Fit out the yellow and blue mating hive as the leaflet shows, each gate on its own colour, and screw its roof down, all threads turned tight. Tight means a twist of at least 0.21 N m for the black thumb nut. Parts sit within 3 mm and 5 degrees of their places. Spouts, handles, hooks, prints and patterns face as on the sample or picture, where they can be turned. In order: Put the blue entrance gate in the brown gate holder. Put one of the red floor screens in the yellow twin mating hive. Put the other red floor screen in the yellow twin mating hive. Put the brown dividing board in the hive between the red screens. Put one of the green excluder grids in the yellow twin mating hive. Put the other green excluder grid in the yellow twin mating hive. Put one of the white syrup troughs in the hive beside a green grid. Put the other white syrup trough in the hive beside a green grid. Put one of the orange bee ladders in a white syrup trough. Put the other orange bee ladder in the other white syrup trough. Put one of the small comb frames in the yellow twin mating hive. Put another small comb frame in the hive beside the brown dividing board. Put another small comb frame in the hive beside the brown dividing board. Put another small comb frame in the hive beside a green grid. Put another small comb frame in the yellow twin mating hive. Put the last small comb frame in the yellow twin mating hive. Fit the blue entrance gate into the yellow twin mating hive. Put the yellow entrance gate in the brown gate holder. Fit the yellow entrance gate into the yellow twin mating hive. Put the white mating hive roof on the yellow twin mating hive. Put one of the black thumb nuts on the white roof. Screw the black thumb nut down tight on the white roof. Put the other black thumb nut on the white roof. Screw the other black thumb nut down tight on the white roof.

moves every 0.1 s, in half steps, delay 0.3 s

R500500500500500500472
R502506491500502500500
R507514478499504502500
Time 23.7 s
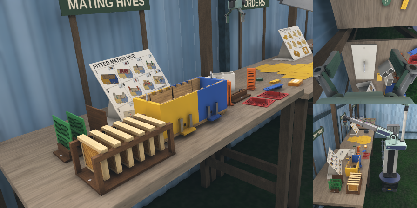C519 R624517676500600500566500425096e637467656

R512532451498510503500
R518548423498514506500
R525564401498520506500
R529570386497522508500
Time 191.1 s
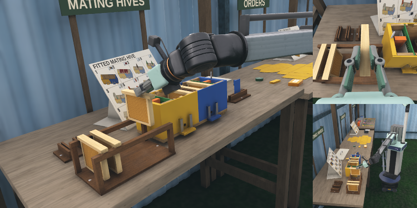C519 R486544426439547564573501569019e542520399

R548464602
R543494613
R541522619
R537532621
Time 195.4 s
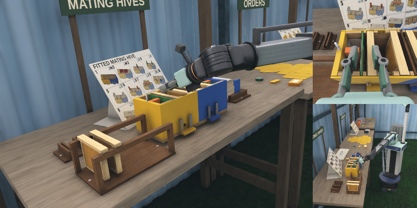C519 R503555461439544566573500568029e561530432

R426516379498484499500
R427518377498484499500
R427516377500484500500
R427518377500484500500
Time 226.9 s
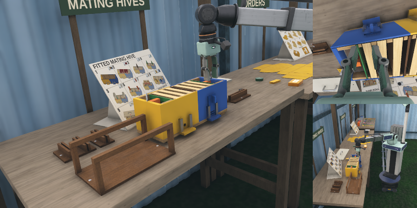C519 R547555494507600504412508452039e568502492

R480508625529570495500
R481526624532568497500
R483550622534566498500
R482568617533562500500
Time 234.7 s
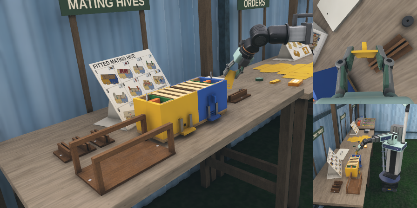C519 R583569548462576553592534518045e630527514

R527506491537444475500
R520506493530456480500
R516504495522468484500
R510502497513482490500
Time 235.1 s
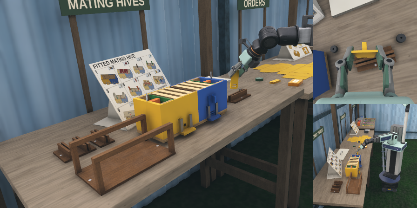C519 R588569547456572554585515550045e636528512

R504502498
hold
hold
hold
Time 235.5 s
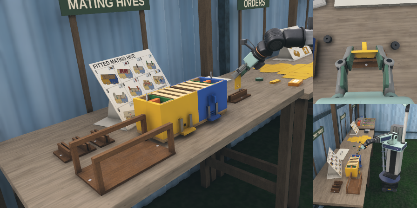C519 R590570546453569554576500566045e642530511

R500508500
R500518500
R500522500
R500522500
R500520500500498500500
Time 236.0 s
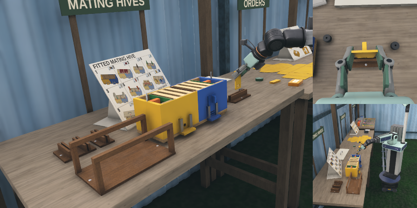C519 R590570546453569554575500566045e642531511

R500522500
R500526500
R500530500
R500528500
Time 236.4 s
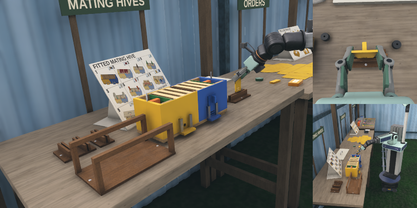C519 R590574546452569554575500566045e642534511

R500524500
R500514500
hold
hold
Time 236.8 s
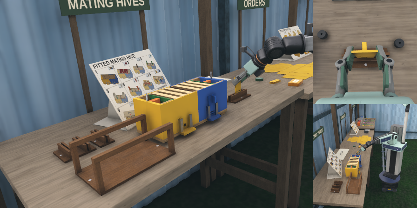C519 R590579546452569554575500567045e642537511

hold
R500500500500500500517
hold
hold
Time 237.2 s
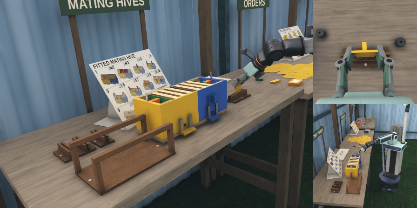C519 R590581546452569554575500567045e642539511

hold
hold
R499500502497500498500
R498498503492500491500
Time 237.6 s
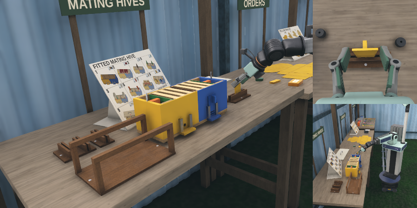C519 R590581546452569554575500567062e642539511

R496496505482502484500
R494494508473500477500
R494492508466500472500
R491492508466500469500
R491492508464500468500
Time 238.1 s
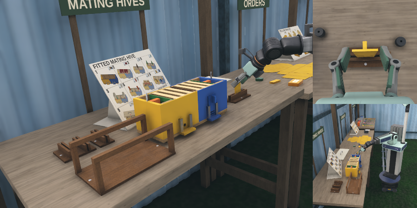C519 R590580547455573551575500566062e640537513

R491492508464500468500
R493492510461500468500
R493490510463500469500
R493490510464500468500
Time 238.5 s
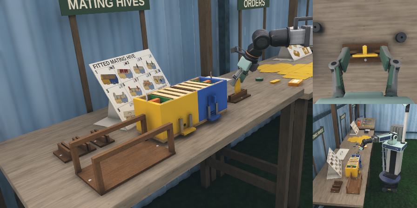C519 R589579548471590533575500566062e628527524

R492490507466500469500
R492492507471500473500
R496496505477500480500
R498506503487500488500
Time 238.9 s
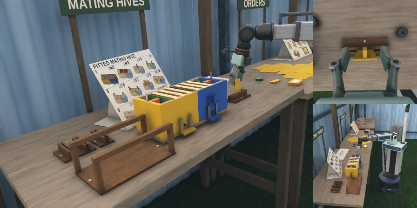C519 R587577550488598513575500566062e616522536

R499514502
R500514500497500498500
hold
hold
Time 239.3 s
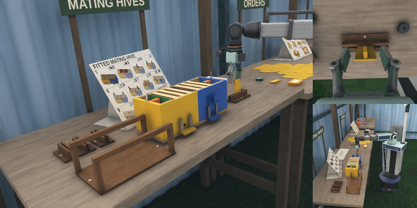C519 R587577551499600501575500566062e611521541

R500500500500500500460
R500500500500500500460
R500500500500500500460
R500500500500500500460
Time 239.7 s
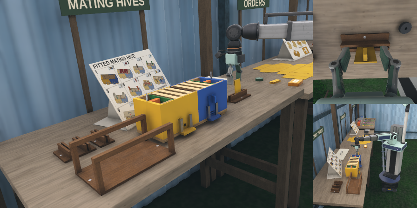C519 R587579551500600500575500566062e610523542

R500500500500500500460
R500500500500500500479
hold
hold
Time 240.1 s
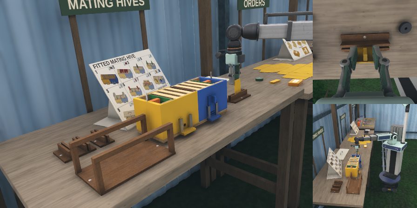C519 R587579551500600500575500566021e610523542

hold
hold
R500484500
R498464499
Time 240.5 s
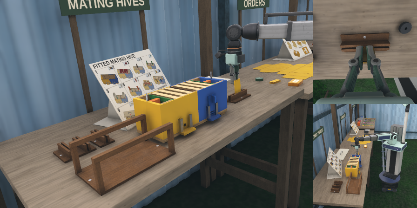C519 R587579551500600500575500566007e610523542

R496432495500504500500
R491412486500512500500
R480408467500530500500
R469420449500548500500
R456430432500562500500
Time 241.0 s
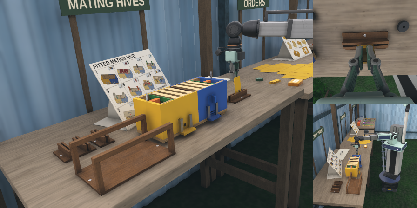C519 R586574550500600500575500566007e610519542

R449436421500572500500
R447436417500576500500
R447436415500578500500
R447436415500578500500
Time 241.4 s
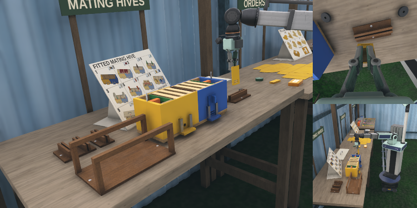C519 R582559543500600500588500547007e606507536

R447438415499578502500
R450446420499574502500
R452458424499570502500
R452474424498570499500
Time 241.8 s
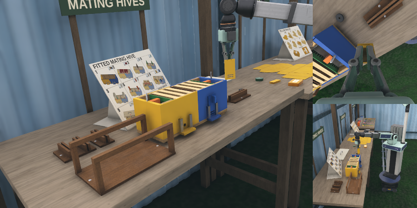C519 R573549529500600501600500505007e597497524

R449488421498572499500
R447496417500576500500
R446500416499578502500
R447502415499578502500
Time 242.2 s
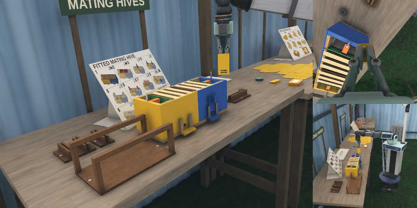C519 R565541516500600501593500464007e589490512

R446502416499578502500
R447500415500578500500
R447500415500578500500
R447500415500580500500
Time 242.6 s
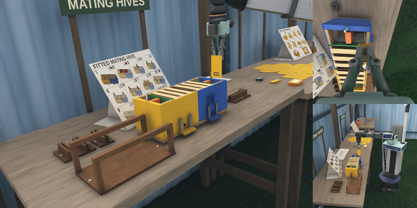C519 R556540502500600501569501428007e581490501

R447500415499578502500
R447500415499578502500
R447500415499578502500
R447500415500578500500
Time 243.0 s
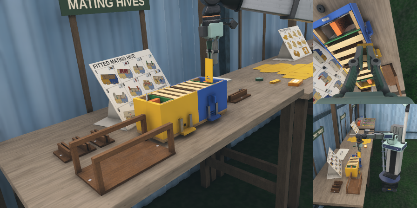C519 R547541488500600501531501405007e572490488

R447500417500578500500
R452502424500572500500
R456508432499564502500
R462532441499556502500
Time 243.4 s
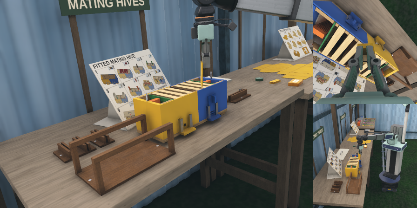C519 R538541473500600501486501401007e563489475

R464558445499550502500
R466580446500550500500
R467586447500548500500
R472570464500538500500
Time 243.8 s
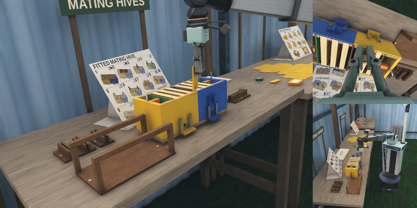C519 R531542461500600501450501414007e555490465

R475548486499524502500
R476526509
R474514521
R480506520
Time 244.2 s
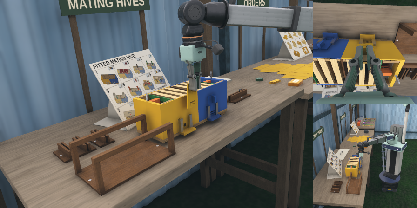C519 R525555453500600501428501430007e550502457

hold
hold
hold
R495508506498500496500
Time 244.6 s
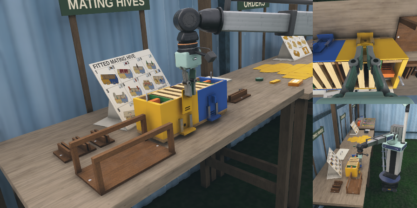C519 R521559455500600500425500434007e546505459

R489514512495500494500
R486522515493500492500
R489524512494500495500
R494524508495500496500
